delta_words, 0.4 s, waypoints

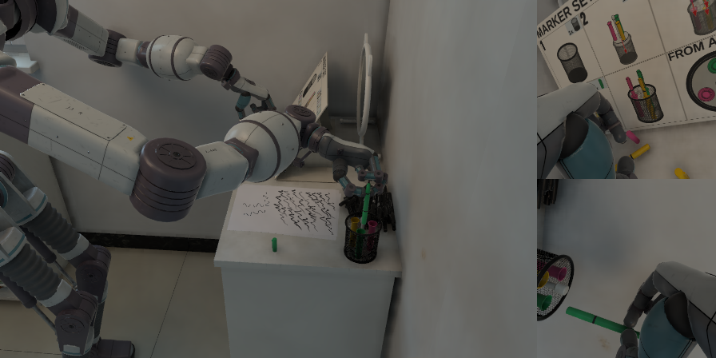R 213 653 871, 20 30 -94, 98 -4 19, 0, tips 24 45 133, 28 69 135, 9 56 80. L -58 775 1459, 1 100 0, -94 1 -35, 10, tips 24 -37 133, 26 -80 135, 9 -54 92. Base. Camera 864, -1 57 82, 100 2 0

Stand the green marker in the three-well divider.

R down 1 tipaway 0t501503498i501497499m500500500 L left 16 down 38 away 53 ccw 3 open 1t500501500i500501500m500500500 B500500500
